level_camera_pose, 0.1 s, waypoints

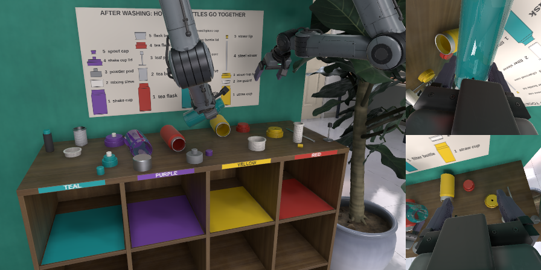R 274 170 1289, -18 71 68, 97 0 26, 94. L 25 299 1243, 10 36 93, -43 -83 37, 66. Base. Camera 1354, 0 32 95, 100 0 0
R568542572482571568597500526094 L506575561510536593457417537066 B500500500

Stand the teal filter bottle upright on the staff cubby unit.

L502578558515523596416452525056
